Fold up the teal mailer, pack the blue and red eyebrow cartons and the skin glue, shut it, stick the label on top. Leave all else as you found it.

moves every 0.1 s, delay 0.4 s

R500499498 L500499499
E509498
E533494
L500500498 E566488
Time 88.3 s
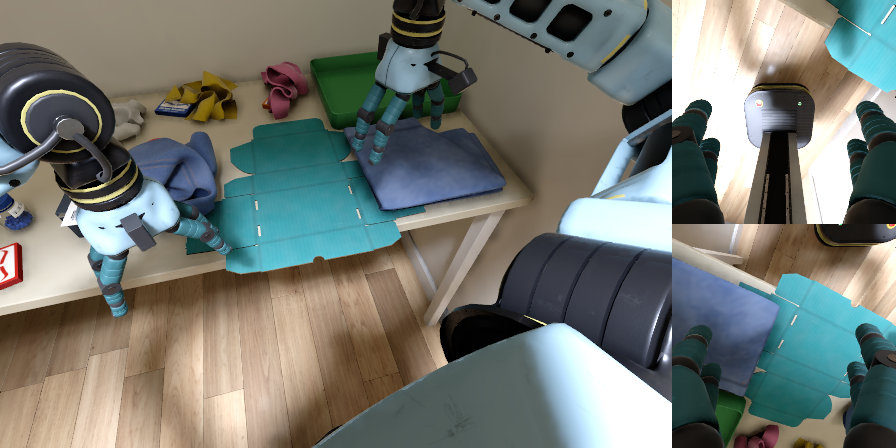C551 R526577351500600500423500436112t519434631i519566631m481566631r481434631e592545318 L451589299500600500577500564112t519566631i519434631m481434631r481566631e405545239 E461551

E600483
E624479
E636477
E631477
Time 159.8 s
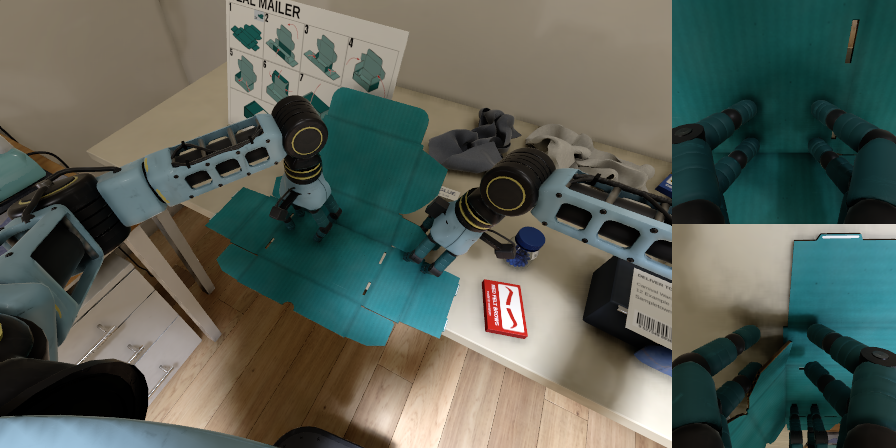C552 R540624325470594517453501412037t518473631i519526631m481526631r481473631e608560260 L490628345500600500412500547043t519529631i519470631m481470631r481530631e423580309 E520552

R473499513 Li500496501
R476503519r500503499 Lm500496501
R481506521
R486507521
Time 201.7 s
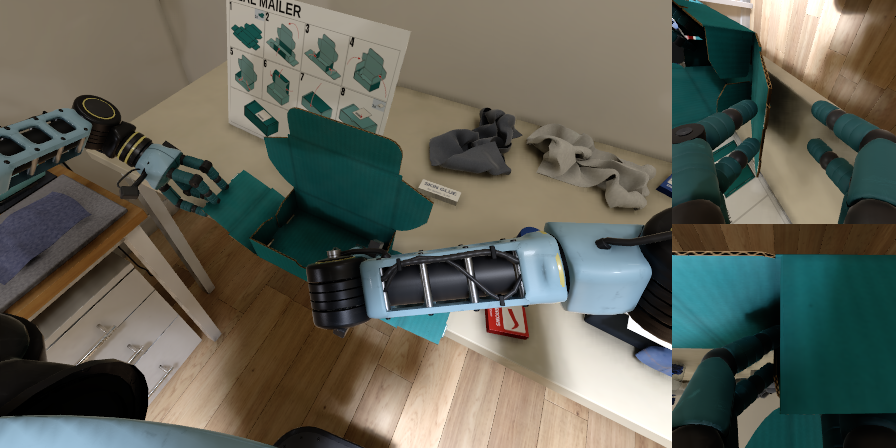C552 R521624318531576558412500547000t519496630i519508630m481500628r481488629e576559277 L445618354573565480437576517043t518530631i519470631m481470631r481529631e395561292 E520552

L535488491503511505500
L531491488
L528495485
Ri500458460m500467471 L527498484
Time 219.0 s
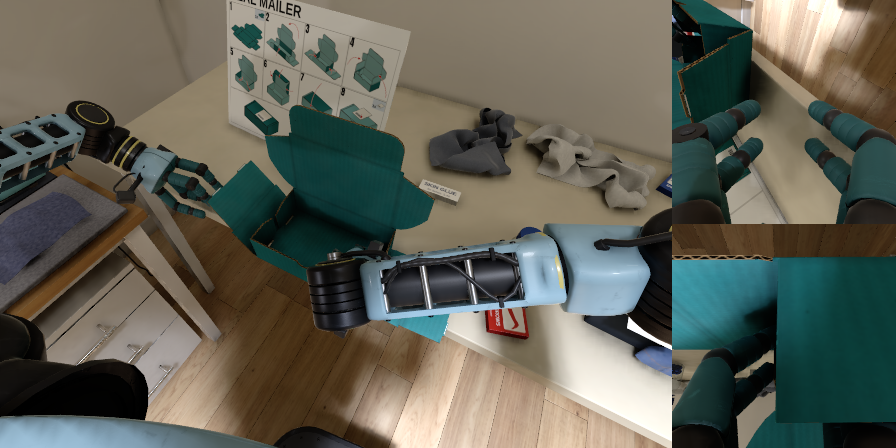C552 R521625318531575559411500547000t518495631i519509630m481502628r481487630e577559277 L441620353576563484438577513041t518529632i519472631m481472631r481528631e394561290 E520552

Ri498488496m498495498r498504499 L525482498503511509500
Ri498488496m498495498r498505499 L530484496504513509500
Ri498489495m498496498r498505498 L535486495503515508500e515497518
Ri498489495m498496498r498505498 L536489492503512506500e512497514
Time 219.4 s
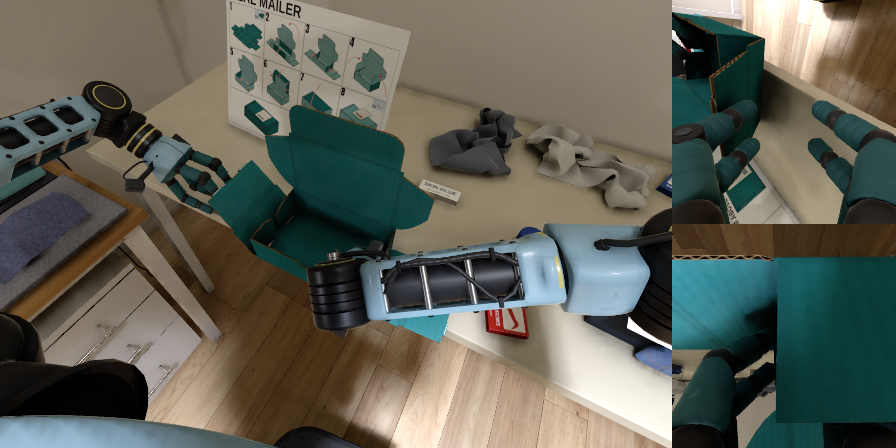C552 R521625318531575559411500547000t518495631i519509630m481502628r481487630e576559277 L449615352567570476434571523043t518530632i519471631m481471631r481530631e395561292 E520552

Ri498489495m498496498r498505498 L532491489i500499500
Ri498489495m498496497r498505498 L529494486
Ri498489495m498496497r498505498 L528498484
Ri498489495m498495498r498505498 L527502484m500499500
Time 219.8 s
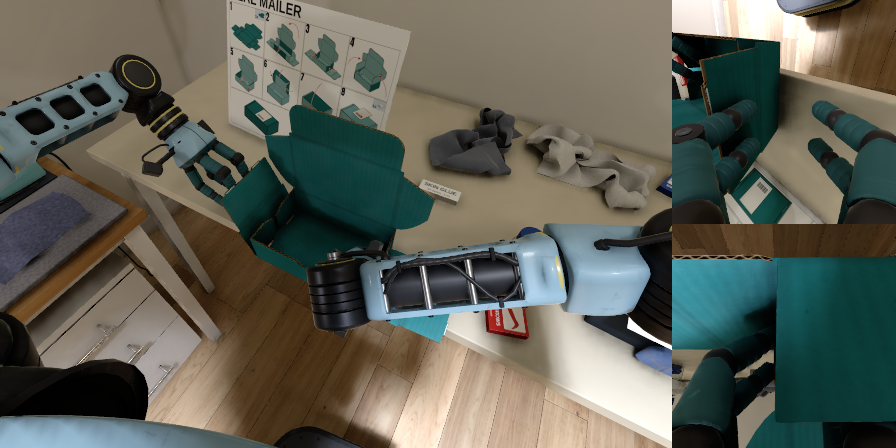C552 R521625318531575559411500547000t519495631i519509630m481502628r481487630e576559277 L459610351556577470432563536043t518530632i519471631m481470631r481530631e399560297 E520552

Ri498489495m498495498r498504498 L525505486
Ri498489495m498495498r498504498 L518504490
Ri498489496m498495498r498505499
Ri498489495m498496498r498505498 L504501497m500496500
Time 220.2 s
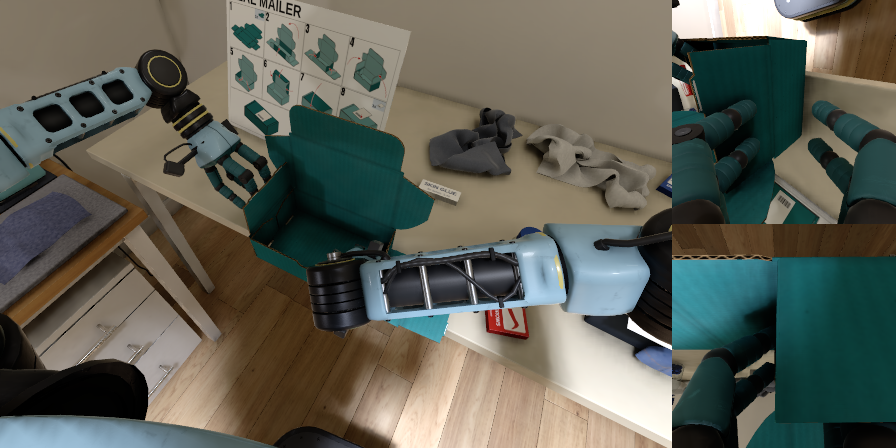C552 R521625318531575559411500547000t519495631i519509630m481502628r481487630e576559277 L468609346554578470432562538044t518530632i519470631m481471631r481530631e400560297 E520552

Ri498489495m498496498r498505498
Ri498489495m498496498r498505498 Lm500496501
Ri498489495m498496498r498505498 Lm500496501
Ri498489496m498496498r498505499 L504503497i500498501
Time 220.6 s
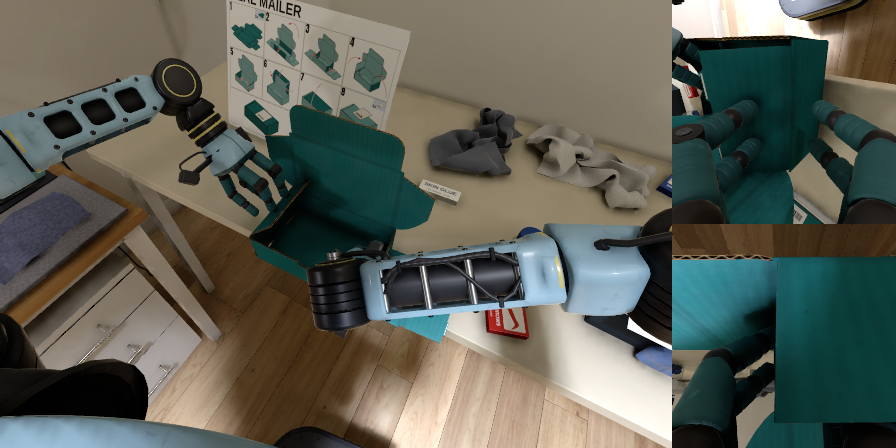C552 R521625318531575559411500547000t519495631i519509630m481502628r481486630e577559277 L473610344555578470432563538043t518530632i519471631m481472631r481530631e400560298 E520552

Ri498489496m498496498r498505499 L509509495500500501500i500498500
Ri498489496m498496498r498505499 L512515493502500503500
Ri498489495m498496498r498505498 L511519493503500506500
Ri498489495m498496498r498505498 L508519495505500510500t500494500i500510500m500509501r500495500
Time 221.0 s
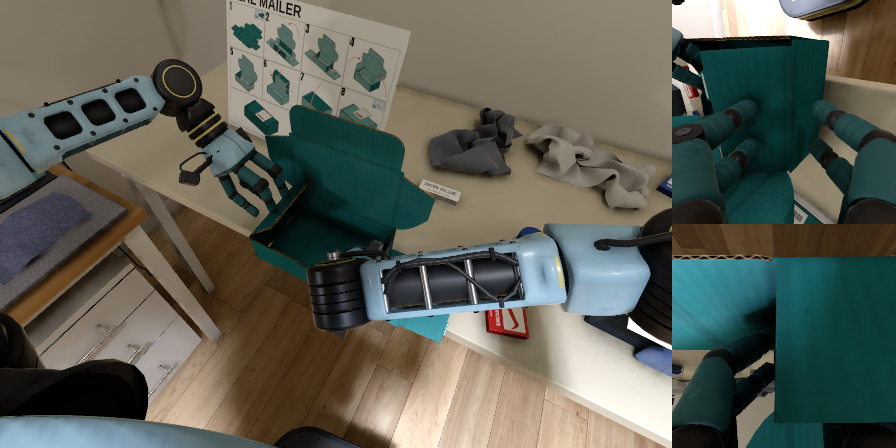C552 R521625318531575559411500547000t519495631i519509630m481502628r481486630e577559277 L473611344555578470432563538043t518530632i519470631m481470631r481530631e400560298 E520552

Ri498489495m498496498r498505498 L505517497507500513500m500511500
Ri498489496m498496498r498505499 L503514498509500515500t500494500i500499500m500500499r500495500
Ri498489496m498496498r498505499 L501511499510500517500t500498499i500500499m500500499r500499499
Ri498489496m498495498r498505499 L500509498510500518500t500494498i500510497m500511497r500491498
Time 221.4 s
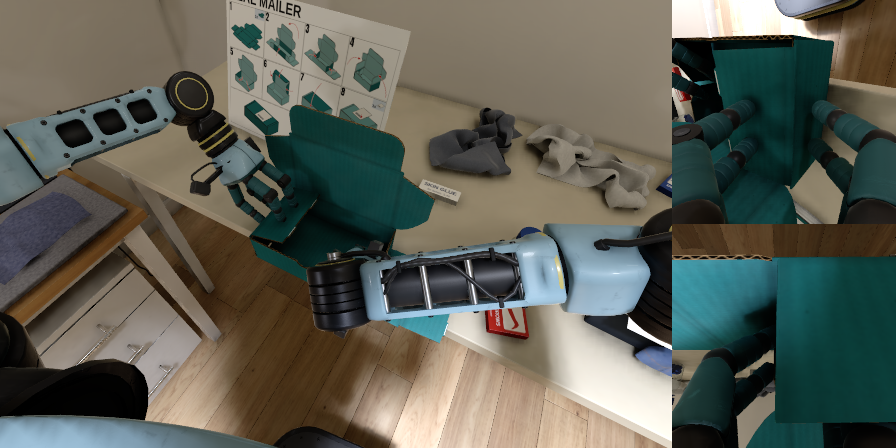C552 R521625318531575559411500547000t519495631i519509630m481502628r481487630e576559277 L476616342550582472429558539042t518529632i519471631m481470631r481529631e401562298 E520552

Ri498489496m498496498r498505498 L500506497510500518500
Ri498489496m498495498r498505498 L500506496510500519500
Ri498489496m498495498r498505498 L500508495511500520500i500506499m500506499
Ri498489496m498495498r498505498 L500508495510500518500t500498499m500504499r500495498
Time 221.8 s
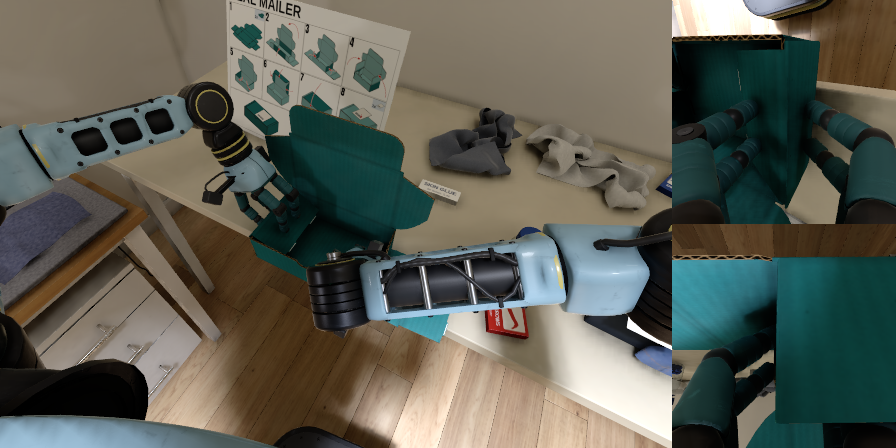C552 R521625319531575559411500547000t519495631i519509630m481502628r481487630e576560277 L476620342534592481420539544033t518523631i519474631m481474631r481524631e402561300 E520552

Ri498489495m498495497r498505498 L501504497508500514500t500497499i500504499m500504499r500495498
Ri498489495m498495497r498505498 L500501499505500509500t500494499i500508499m500508499r500491498
Ri498489495m498496497r498505498 L499498500t500494499i500509498m500508498r500491498
Ri498489496m498496498r498505498 L498497500t500494499i500509498m500509498r500489497
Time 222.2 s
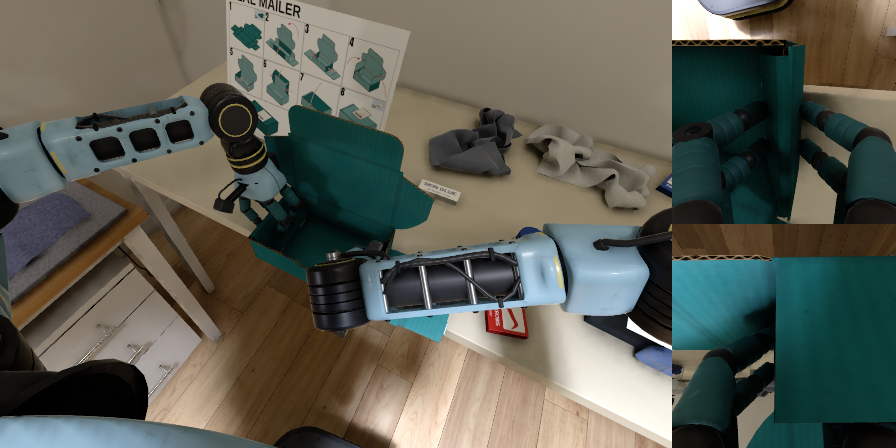C552 R521625318531575559411500547000t519495631i519509630m481502628r481487630e576560277 L476623341513599492414515548022t518519630i519481629m481482630r481519630e405561303 E520552

Ri498489495m498496498r498505498 L497497501t500493498i500511497m500510497r500488496
Ri498489495m498495498r498505498 L497497501i500512496m500512496
Ri498489496m498495498r498505498 Lt500493497i500514495m500513495r500487495
Ri498489496m498495498r498505499 L498498501t500493497i500516494m500515494r500487494
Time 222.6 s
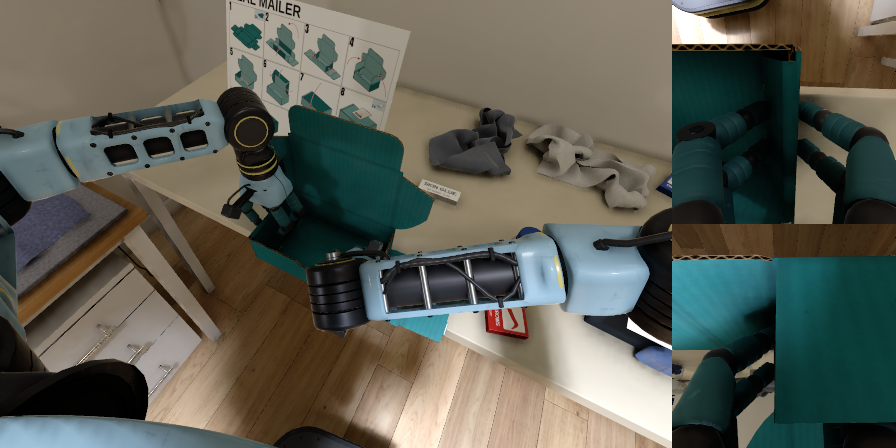C552 R521625318530575559411500547000t519495630i519509630m481502628r481487630e576560277 L475623341506600497413507548017t518516629i519483630m481483630r481517630e406561304 E520552

Ri498489496m498495498r498505499 Lt500492497i500517493m500516493r500486494
Ri498489496m498495498r498505499 Li500518493m500518493r500485494
Ri498488496m498495498r498505498 Lt500491497i500519492m500519492r500484493
Ri498488496m498495498r498505498 Lt500490496i500521491m500520491r500483492
Ri498489496m498495498r498505498 Li500522490m500521490r500482491
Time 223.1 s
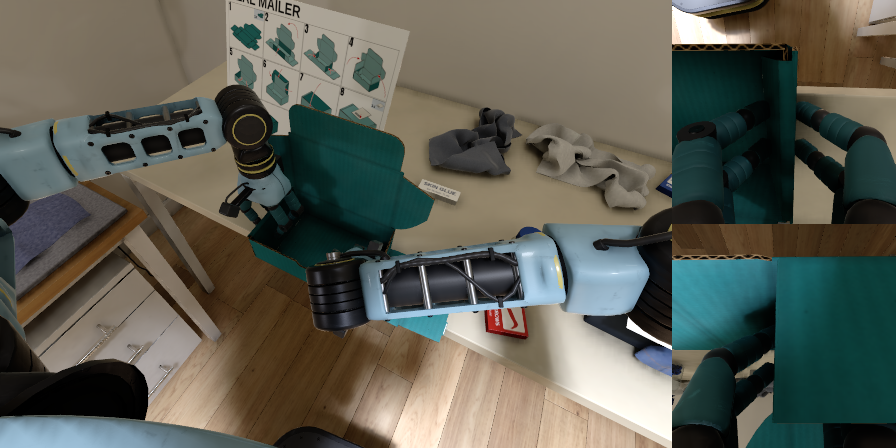C552 R521625319530575559411499546000t519495630i519509630m481502628r481487630e576560277 L475622341506600496413507548016t518515629i519483630m481483630r481515629e406561304 E520552

Ri498489496m498495498r498505498 Lt500489495i500523489m500522489r500481490
Ri498489496m498495498r498505498 Li500524489m500523489r500480490
Ri498489496m498495498r498505498 Lt500488494i500525488m500524488r500479489
Ri498489496m498496498r498505498 L500500499500500500500t500487494i500526487m500525487r500478488
Ri498489496m498496498r498505498 Li500527486m500526487r500477488
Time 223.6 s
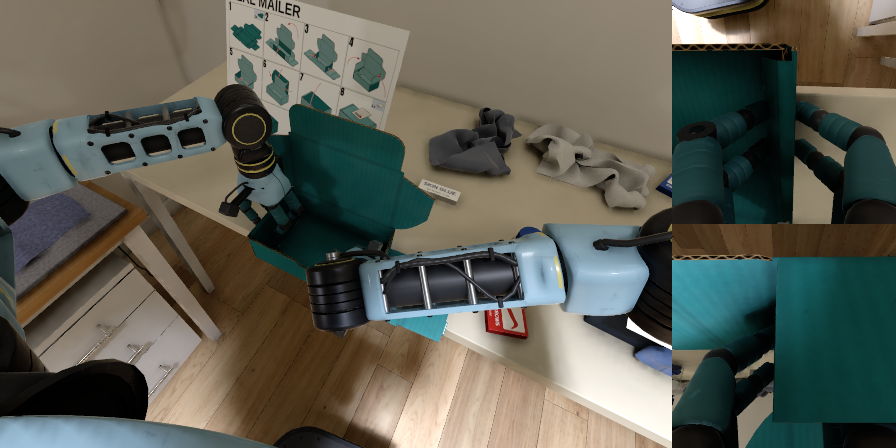C552 R521625319530575559411499546000t519495631i519509630m481502628r481487630e576560277 L474622341506600496413507548015t518514629i519483630m481484630r481515629e406561304 E520552

Ri498489496m498496498r498506498 Lt500486493i500528485m500527486r500476487
Ri498489496m498496498r498506498 L500499500t500485493i500528485m500527486r500474486
Ri498489496m498496498r498505498 Lt500485493i500524487r500474485
Ri498489496m498496497r498505498 Lt500484493i500522488m500521488r500473484
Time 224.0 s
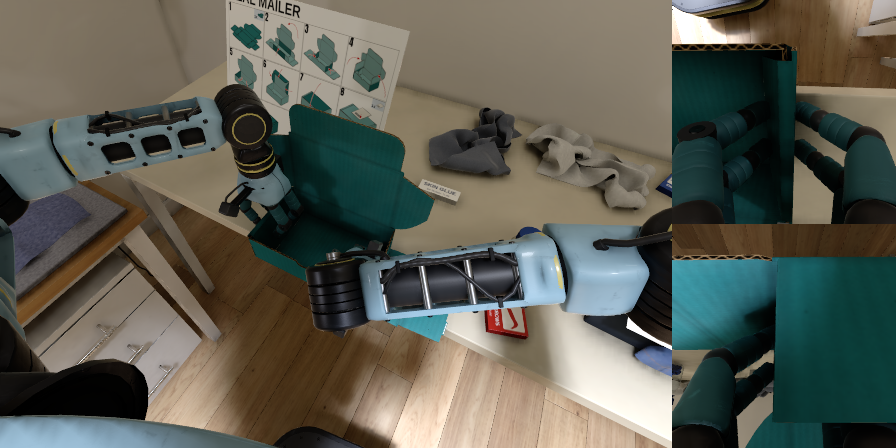C552 R521625319530575559411499546000t519495631i519509630m481502629r481486630e576560277 L475622341506600496413507548014t518514629i519483629m481484629r481515629e406561304 E520552

Ri498489496m498496497r498505498 Lr500473485
Ri498489496m498496498r498505498 Lt500492497i500511495m500511495r500486494
Ri498489496m498495498r498505498 Lt500501500i500500499m500500499r500501500
Ri498489496m498495498r498505498 Lt500502500i500499500m500499500r500502500
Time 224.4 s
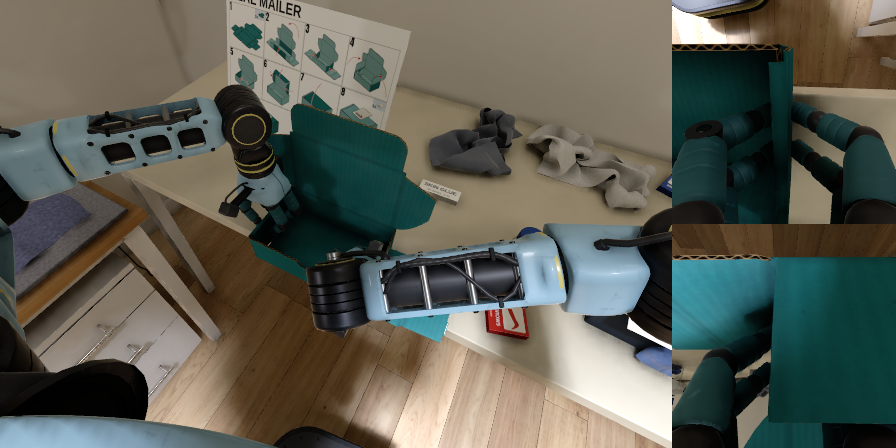C552 R521625318530575559411499546000t519495631i519509630m481502629r481486630e576559277 L475622341506600496413507548003t518511627i519491627m481492627r481511628e406561303 E520552

Ri498489496m498495498r498505498 Li500500499
Ri498489496m498495498r498505498 Lm500500499
Ri498489496m498495498r498505498 Lt500499499
Ri498489496m498495497r498505498 L501499500499500497500m500501499
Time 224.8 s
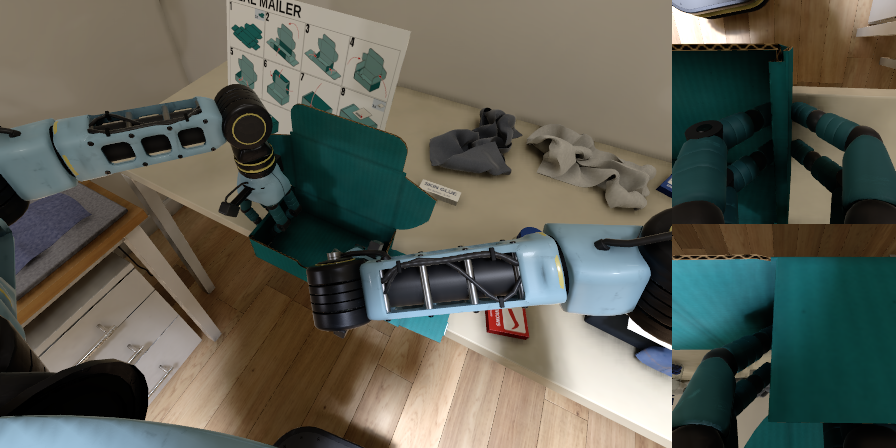C552 R521625318530575559411499546000t519495631i519509630m481502628r481487630e576559277 L475622341506600496413507548006t518512628i519490628m481490627r481513629e406561304 E520552

Ri498489496m499495497r498505498 L501499500497500493500r500498499
Rt500506497i498489496m499496498r498506498 L502499500494500490500
Ri498489496m499496498r498506498 L503499500493500488500t500498499
Ri498489496m499496498r498506498 L503502499496500494500r500497498
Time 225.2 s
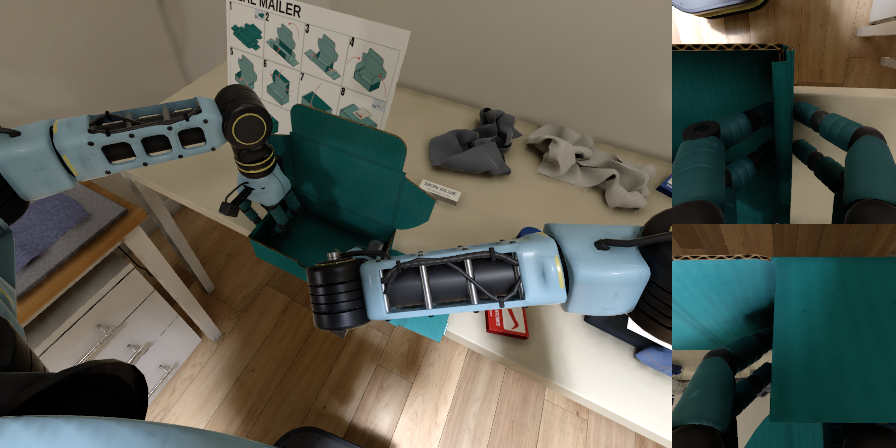C552 R521625318530575559411499546000t519495631i519509630m481502628r481486630e576559277 L475622341506600496413507548008t518514628i519489627m481490627r481515629e406561303 E520552

Ri498490496m499496498r498505498 L503506497503500504500t500500501i500497502m500497503r500501501
Ri498490496m499496498r498505498 L503506496506500511500t500506503i500497504m500496504r500505502
Ri498490496m499496498r499505498 L503503496507500511500t500506503m500497504
Ri498490496m499496498r499505498 L501499498504500507500m500500502r500503502
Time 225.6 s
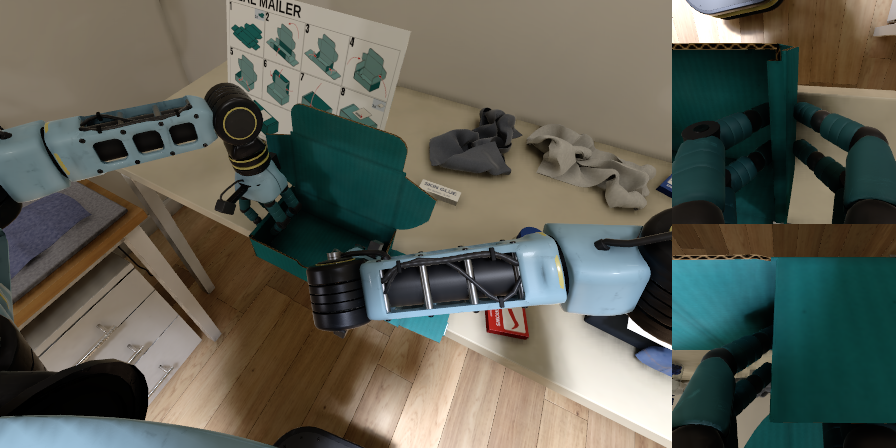C552 R521625318530575559411499547000t519494631i519508630m481502628r481486630e577559277 L475622341517598490414520547009t518514628i519489627m481490627r481515629e404561302 E520552

Ri498490496m499496498r499505498 L499498500i500503501m500503501r500502501
Ri498490496m499496498r499505498 L498497501i500504500m500505500
Ri498490496m499496498r499505499 L498497501500500501500i500504500m500505500
Ri498490496m499496498r499505499 L498497501i500505500m500505500
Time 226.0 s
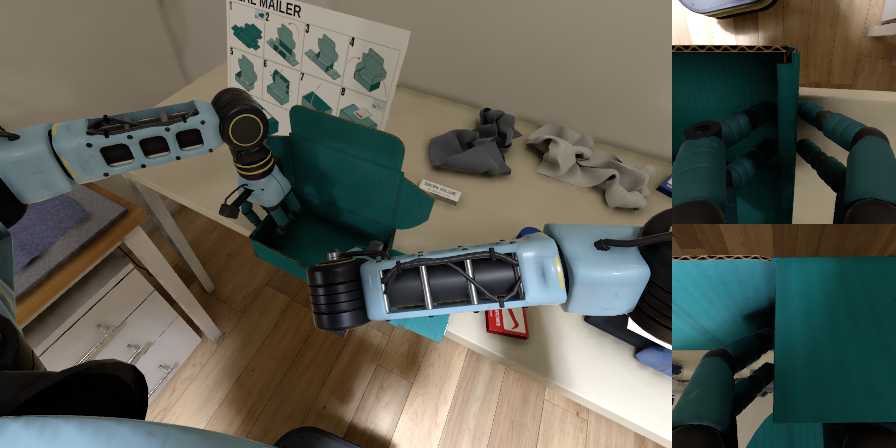C552 R521625318530575559411499547000t519495630i519508630m481502628r481486630e576560277 L475624340508600495413509548017t518520631i519487630m481486631r481520630e406562303 E520552

Ri498490496m499496498r499505498 Li500504500m500505500
Ri498490496m499496498r499505498 L499498500t500499499i500501499m500502499r500498499
Ri498490496m499496498r499505498 Lt500485495i500520489m500521488r500478492
Ri498490496m499495498r499505498 Lt500474488i500535474m500536473r500462479
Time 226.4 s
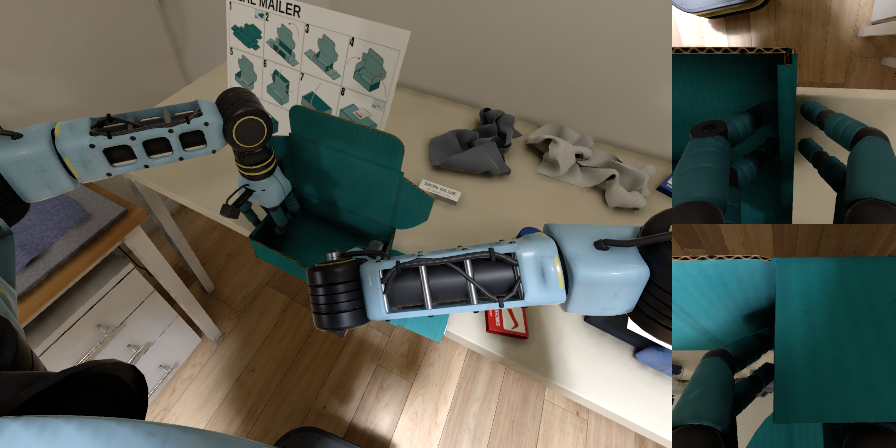C552 R521625318530575559412499547000t519495630i519508630m481502628r481486630e576560277 L475623341506600496413507548014t518521631i519490631m481491631r481521631e406562303 E520552

Ri498489496m499495498r499505498 Lt500471483i500541464m500542462r500459470
Ri498489496m499495498r499505498 Lt500475485
Ri498489496m499496498r499505498 Lt500476486
Ri498489496m499496498r499506498 Lt500479489i500537470m500538468r500465476
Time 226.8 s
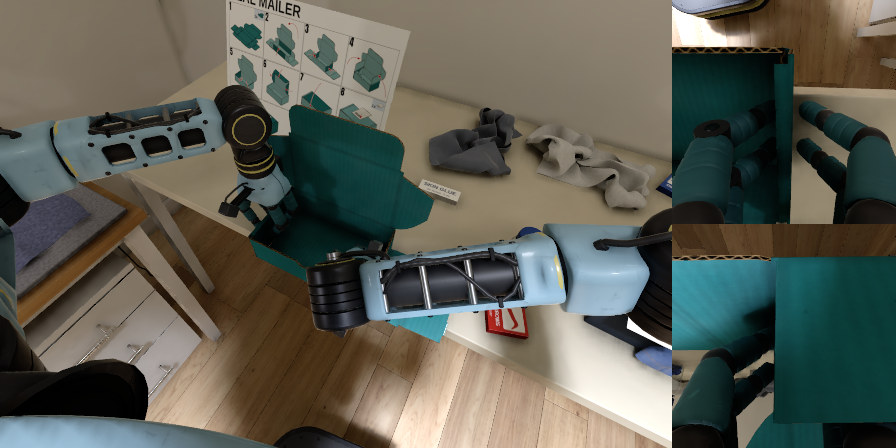C552 R521625319530575559411499547000t519495630i519509630m481502628r481486630e576560277 L474623341506600496413507548004t518514629i519493630m481494631r481514629e406561303 E520552

Ri498489496m499496498r499506498 L500502500t500484492i500531477m500532476r500472483
Ri498489496m499496498r499506498 L500504500t500489495i500525484m500526483r500479489
Ri498489496m499495498r499506498 L500507500t500492497i500521488m500522487r500483492
Ri498489496m499495497r499505498 L500508499t500494498i500517490m500518489r500486494
Ri498489496m499495497r499505498 L500511499t500496499i500515492m500516491r500488495
Ri498489496m499495497r499506498 L499513500t500496499i500513493m500514492r500490496
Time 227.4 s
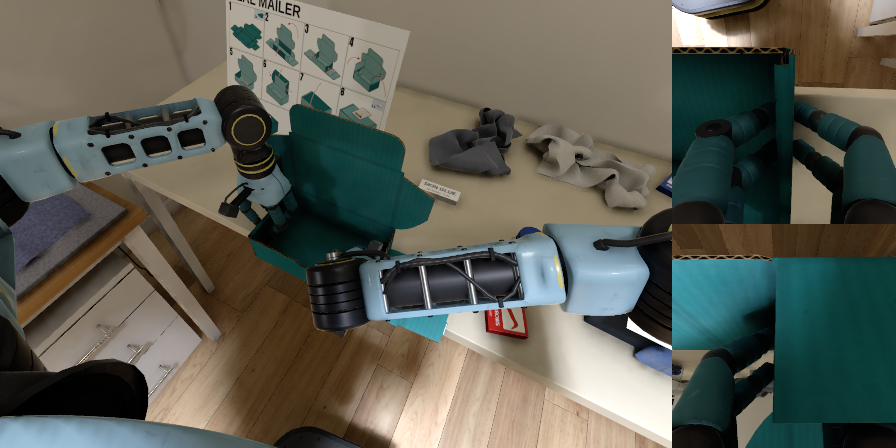C552 R521625319530575559412499547000t519495630i519509630m481502628r481486630e576560277 L474623341506600496413507548003t518513628i519493630m481494630r481513629e406562303 E520552

Ri498489496m499496498r499506498 Lt500497499i500511495m500512494r500491497
Rt501506498i498489496m499496498r499506498 Li500510496m500511495r500492498
Ri498489496m499495498r499506498 Lt500497499i500509496
Ri498489496m499495498r499506498 Lm500510496r500493498
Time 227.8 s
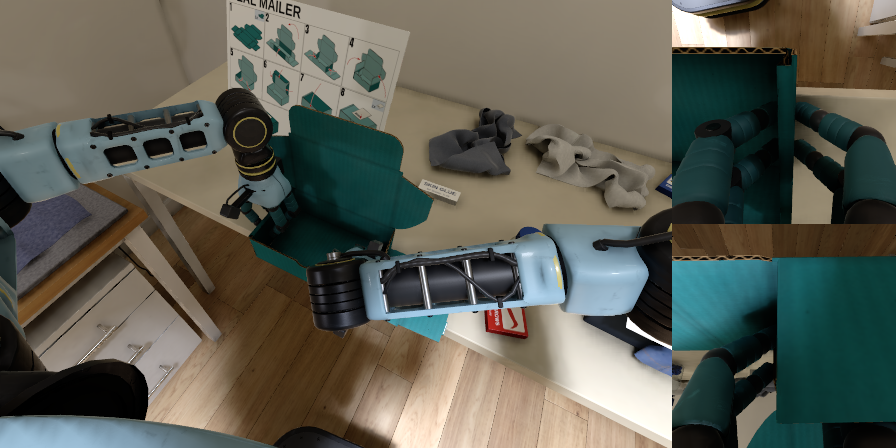C552 R521625319530575559412499547000t519495630i519509630m481502628r481486630e576560278 L475624341506600497413507548004t518514629i519494629m481494630r481514629e406562304 E520552

Ri498489495m499495497r499505498
Ri498489495m499495497r499505498 Lt500498500
Ri498489495m499495497r499505498 Li500508497m500510496r500493498
Ri498489496m499495498r499506498 L500500500m500509496
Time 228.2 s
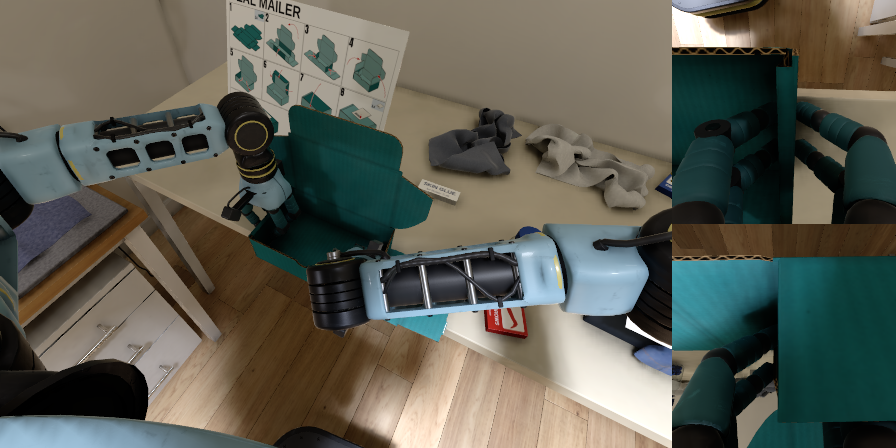C552 R521625319530575559412499547000t519495631i519509630m481502628r481487630e576560278 L475625342506600497413507548005t518515629i519494629m481494630r481515629e406562304 E520552

Ri498488496m499495498r499506498
Ri498488496m499495498r499506498
Ri498489495m499495497r499505498 Lr500493498
Ri498489495m499495497r499505498
Ri498489495m499495497r499505498 L500500499t500497499
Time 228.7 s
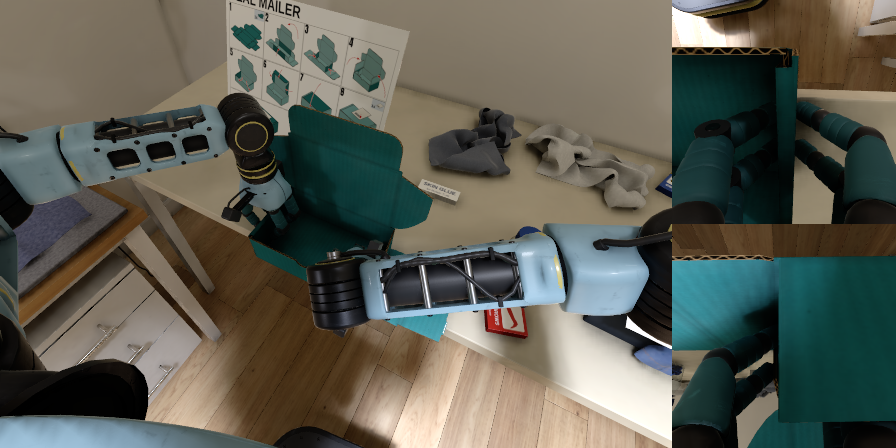C552 R521625319530575559412499547000t519495630i519509630m481502628r481486630e576560278 L475625341506600496413507548005t518515629i519493630m481494630r481515629e407562304 E520552

Ri498489496m499495498r499506498
Ri498489496m499495498r499506498
Ri498489496m499495498r499506498
Ri498489495m499495497r499506498
Ri498489495m499495497r499505498
Ri498489495m499495497r499505498
Ri498489496m499495498r499506498
Rt501509496i498483493m499491495r499510496 Lt500498499i500506497m500507497r500495498
Rt501518490i499470482m499478485r499524487 Lt500499500i500502499m500502499r500498500
Rt501528480i499459466m499467470r499538473 Lt500501500i500499500m500499500r500501500
Rt501529479i499458464m499466469r499539472 Lt500503500i500497500m500497500r500503500
Ri499458464m499466469r499538472 L501500499t500505500i500495500m500495500r500505500
Ri499459465m499467469r499537472 Lt500510501i500482500m500482500r500511501
Ri499459465m499467469r499537472 Lt500506501i500485501m500484501r500507501
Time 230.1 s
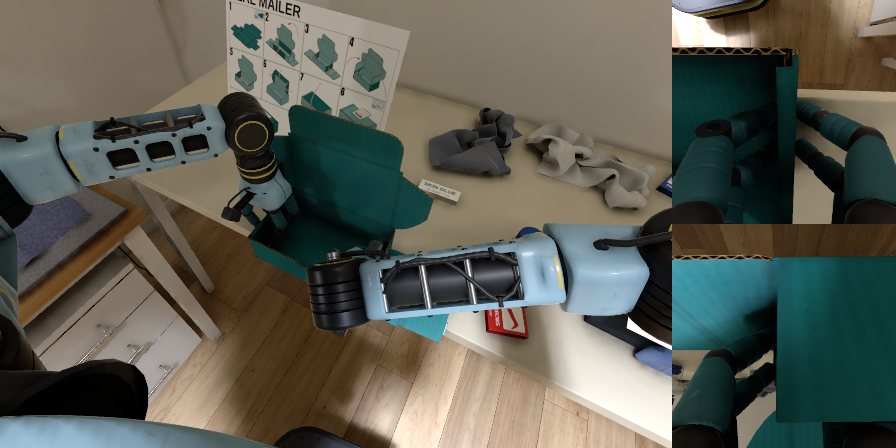C552 R521625318530575559412499547000t519496630i519508630m481501628r481488629e576560277 L475625341506600496413507548007t518516630i519492630m481493630r481516630e406562304 E520552

Lr500504501
Lt500501501
hold
L500499500i500499500
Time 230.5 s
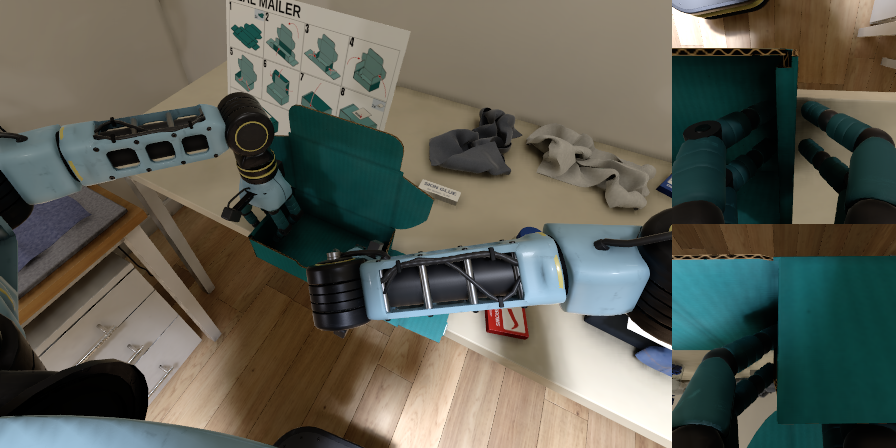C552 R521625318531575559412500547000t519496630i519508630m481500627r481488629e576559277 L475625341506600496413507548029t518524630i519479631m481480631r481524630e407562304 E520552

L498496500
L496490500
L497476500
L500462500t500499500i500501500m500501500
L507453499499500498500t500494498i500508498m500509498r500492498
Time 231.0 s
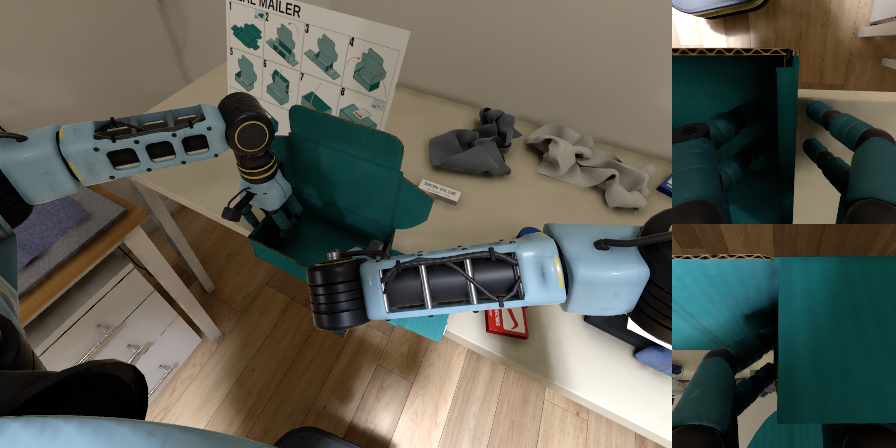C552 R521625318531575559411500547000t519496630i519508630m481500627r481488629e576559277 L475625341506600496413507548034t518525631i519475631m481475631r481525631e406562303 E520552

L516453495498500497500t500499500i500501500m500501500r500499500
L529465486497501496500t500493498i500510497m500510497r500490497
L538483478497501495500t500501501i500498501m500497501r500502501
L535510478497500495500m500497501
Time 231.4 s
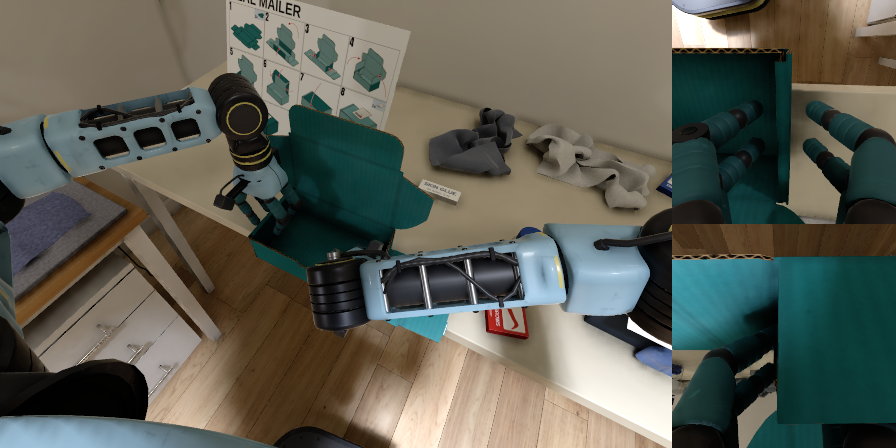C552 R521625318531575559411500547000t519496630i519508630m481500627r481488629e576559277 L474614341507600496413508548030t518523631i519477631m481477631r481524631e406559303 E520552

L526532483497500495500
L514548490497500495500e501513499
L505554495497500495500
L501544498498500496500
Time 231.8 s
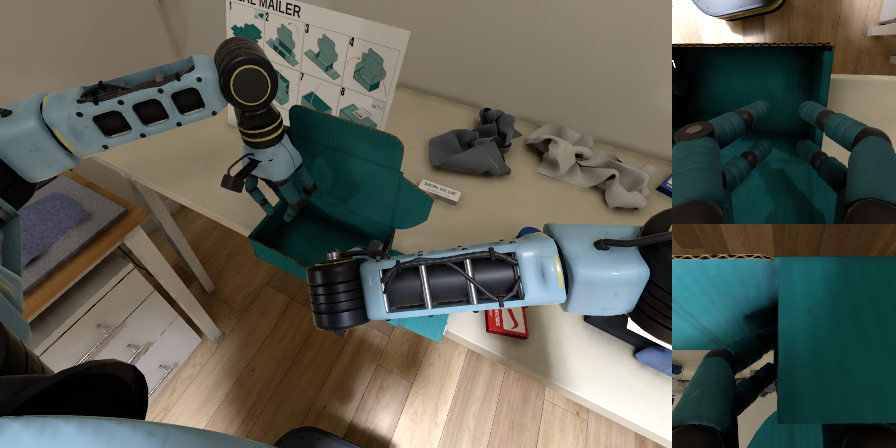C552 R521625318530575559411500547000t519496630i519508630m481500627r481488629e576559277 L485607336512599493414513549026t518522631i519479630m481479631r481521630e410559307 E520552

Rt500523486i499466476m499473479r499530481 L500530499
R502501500t500508496i500487494m500490494r500511495 L499520499
R502499500t500499500i500501500m500501500r500499500 L499517500t500501500
Rt500497500i500503500m500503500r500497500 L499512499
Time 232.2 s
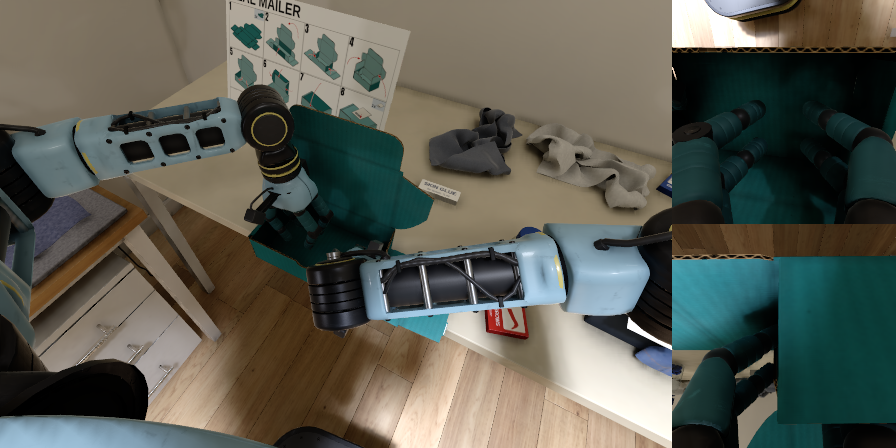C552 R521625318531575559411500547000t519496630i519508630m481500627r481488629e576559277 L488623333517598490414520548029t518522631i519477631m481477631r481523631e410564306 E520552

Rt500495500i500504500m500505500r500496500 L499512499
Rt500479500i500517500m500521502r500482501 Lt500503501
Rt500470500i500524501m500528503r500476501
Rt500475500i500518501r500483501 Lt500504501r500503502
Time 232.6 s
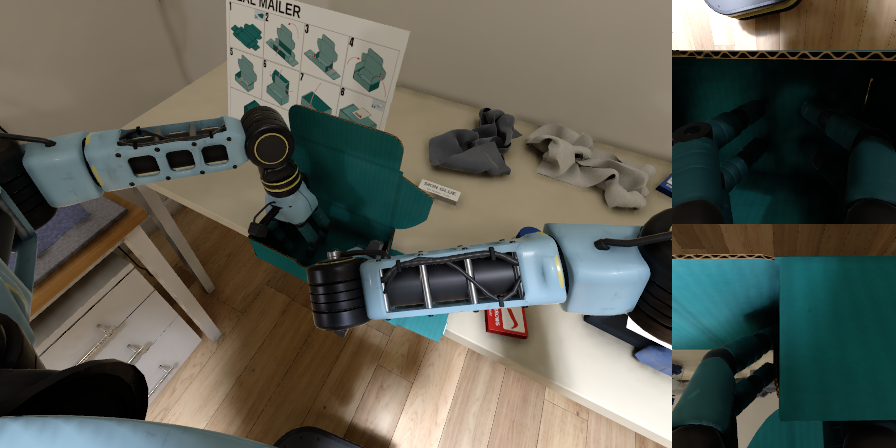C552 R521625319531575559412500547001t519494630i519511630m481503628r481485630e576560278 L488627334516598491414519548027t519521631i519477631m481477631r481522630e411565307 E520552

R499497499t500483499i500509500m500514501r500495500 Lt500505501r500504502
R496483493t500497500
R494467487500500501500t500503501 Lt500506501
R499457485496499506500t500505501 Lt500506502r500505503
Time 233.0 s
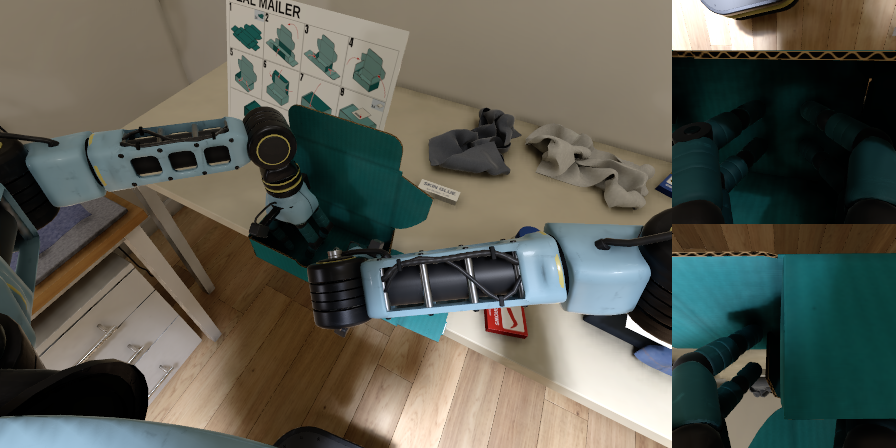C552 R521625319531575559412500547047t519467631i519530631m481526631r481466631e576560278 L488627334515598491414518548027t519521630i519477631m481477631r481521630e411565307 E520552

R507457484492498513500t500504500 Lt500507502
R517468479489496517500t500502500 Lr500506503
R523482472488496519500 Lt500508502
R526494466488496520500e559505466
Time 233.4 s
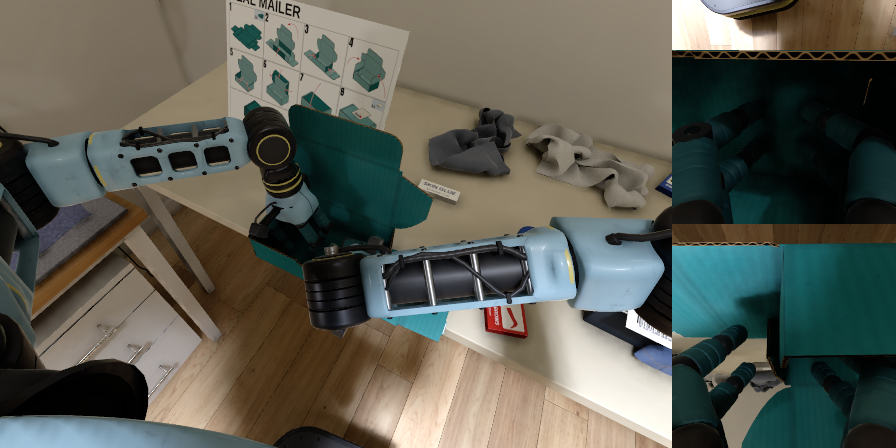C552 R520616316529576558411498546052t519465631i519533631m481532631r481467631e578556278 L488627334516598491414518548027t519521630i519477631m481477631r481521630e411565307 E520552

R526501463488496520500e559508459 Lt500508502r500507503
R527505461487496520500e558510451 Lt500509502
R527507461487496520500e554511444
R525512463487496520500 Lt500509502r500508503
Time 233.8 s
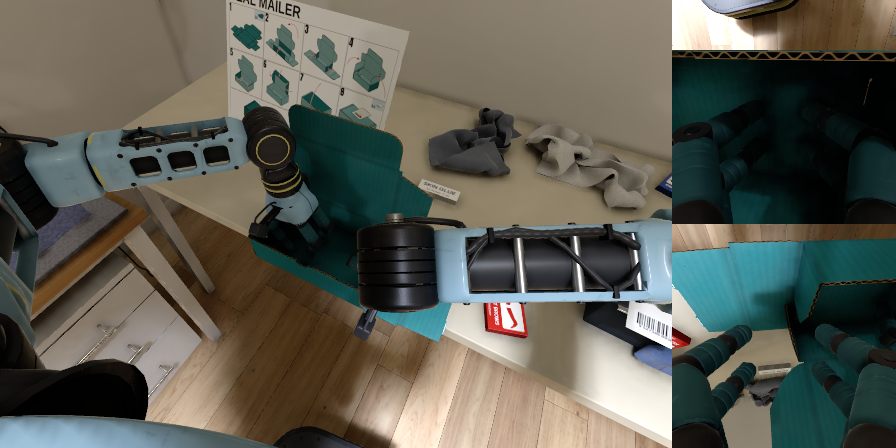C552 R526608307509587549411485543050t519467631i519533631m481532631r481467631e596555270 L488627334516598491414518548027t519521630i519477631m481477631r481521630e411565307 E520552

R522519468487496520500 Lt500510502
R516530478487496520500 Lr500508503
R509537488488497519500 Lr500508503
R504530496491498514500 Lr500508503
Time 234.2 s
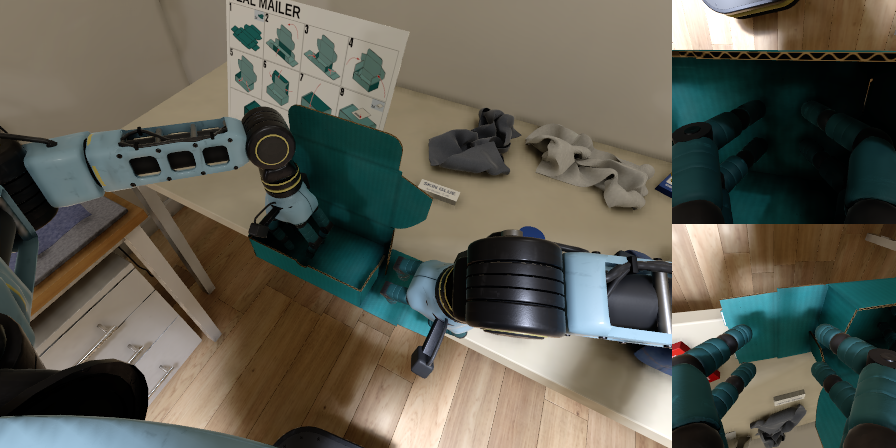C552 R534610294486592536414471542050t519467631i519533631m481532631r481467631e615559253 L488627334516598491414519548028t519521631i519477631m481477631r481522631e410565307 E520552

Lt500510503
R500506501 Lr500508503
hold
Lt500511502r500509503
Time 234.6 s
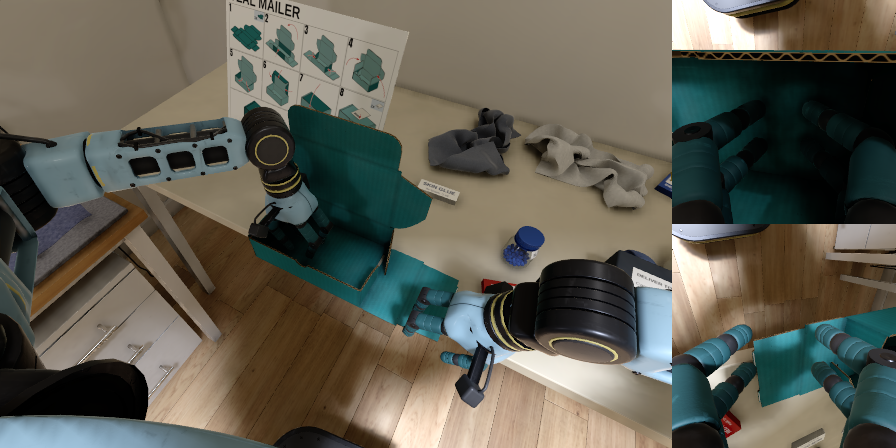C552 R538621288465591523420459544050t519467631i519533631m481532631r481467631e623565237 L488627334516598491414519548029t519522631i519477631m481477631r481522631e410565307 E520552

hold
hold
R500515502
R498527504500499500500
R490527508 Lt500511502
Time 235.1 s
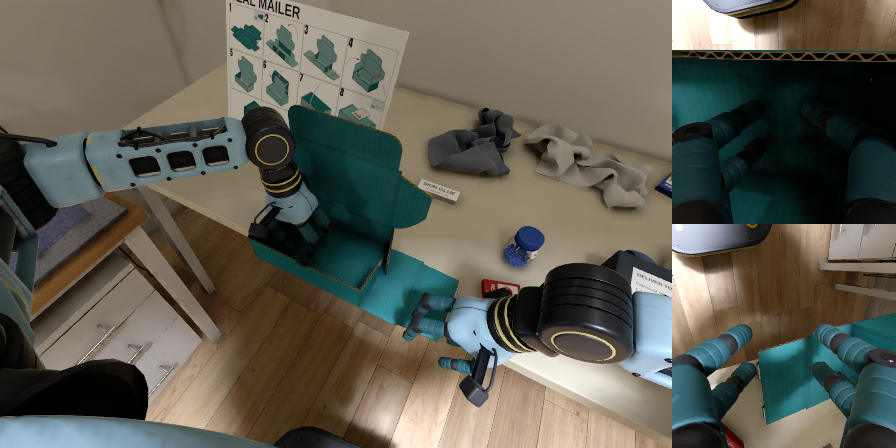C552 R538622288463590521421457544050t519467631i519533631m481532631r481467631e623565236 L488627334517598491414519548029t519522631i519477631m481477631r481523631e410565307 E520552

R481513513
R482493513
R488477512 Lr500509502
R494466513e497483513
R496461518
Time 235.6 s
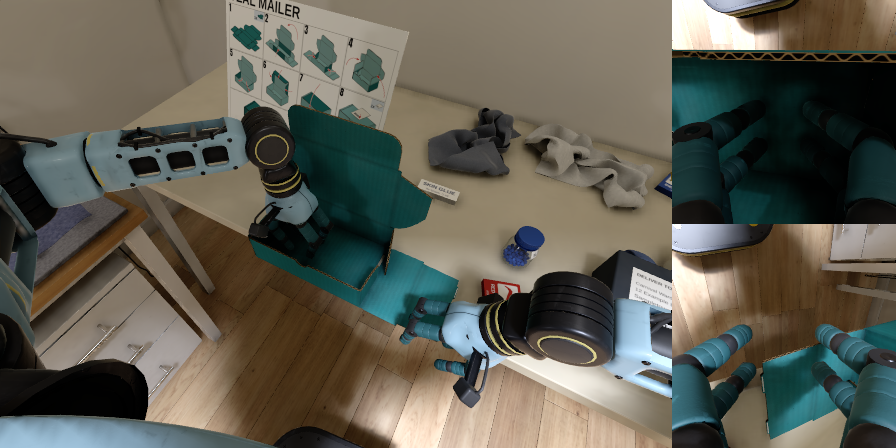C552 R537629289462590521421457543050t519467631i519533631m481532631r481467631e620569239 L488627334516598491414519548029t519523631i519477631m481477631r481523631e410565307 E520552

R494461523r500502500 Lt500511502
R491463525
R486466527r500503500
R483469529
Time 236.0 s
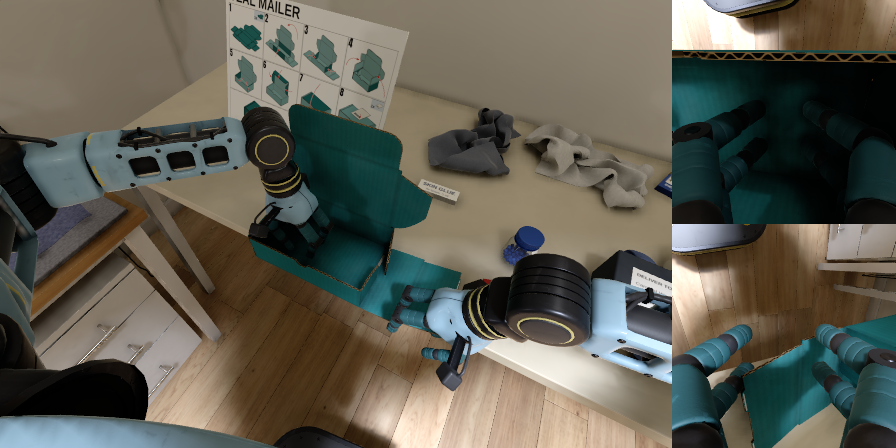C552 R533622293463590521421457543050t519467631i519533631m481532631r481465631e619565245 L488627334517598491414519548029t519523631i519477631m481477631r481523631e410565307 E520552

R480473531
R477477532
R475482533r500502500
R473486533
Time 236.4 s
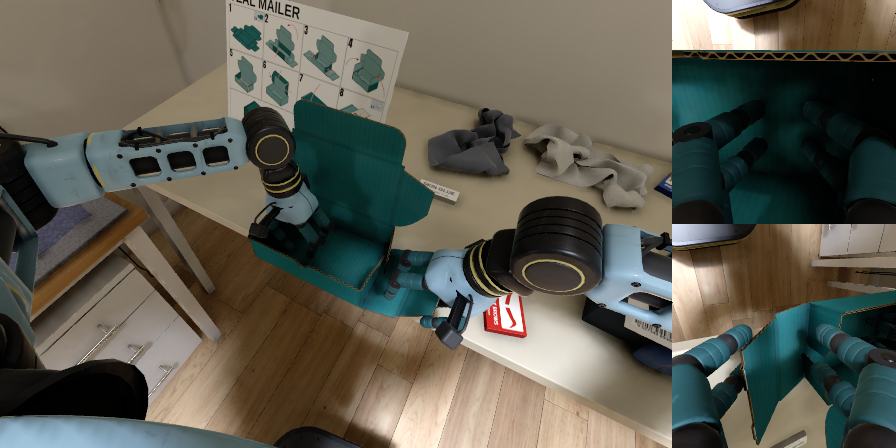C552 R530610301463590521421457543050t519466631i519533631m481532631r481466631e615561252 L488627334516598491414519548029t519523631i519477631m481477631r481523631e410565307 E520552

R471492532r500502500
R473495527t500501500r500502500
R489491514
R508484499e506490496
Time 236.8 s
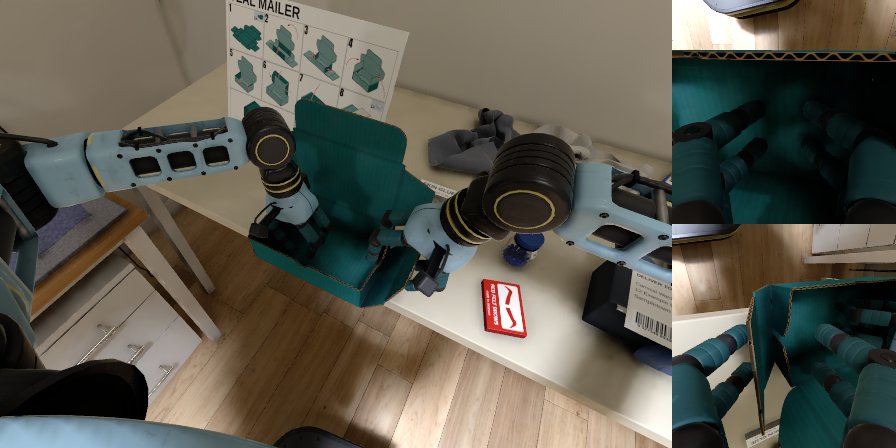C552 R523602312463591520420458543050t519466631i519533631m481532631r481467631e606558262 L488627334516598491414519548029t519523631i519477631m481477631r481523631e410565307 E520552

R522475489e519486486 Lt500512502
R529470484501500501500t500505500i500495500m500495500
R534476479503500506500r500501500
R539489474506500511500t500499500i500495500m500495500r500499500
